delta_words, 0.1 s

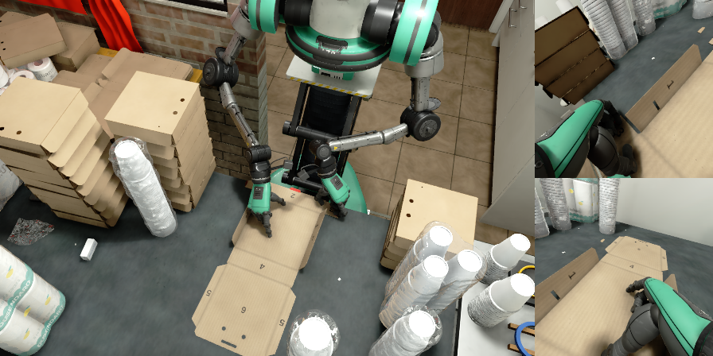R 7 1181 629, 39 90 -16, -36 -1 -93, 76, tips 17 -17 121, 15 105 123, 7 44 74, -10 40 66, -22 39 59. L 177 1193 667, -17 98 -11, -75 -5 66, 24, tips 17 -19 106, 17 -73 106, 6 -43 74, -10 -40 66, -21 -39 60. Base. Camera 1192, -1 83 55, 100 2 0

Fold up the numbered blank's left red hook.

R right 1 down 19 away 3 tipaway 1 close 15t494510502i499486503m500500500r500500500l500500500 L left 2 up 1 near 1 tipaway 0 open 2t500500500i499496503m500500500r500500500l500500499 B500500500
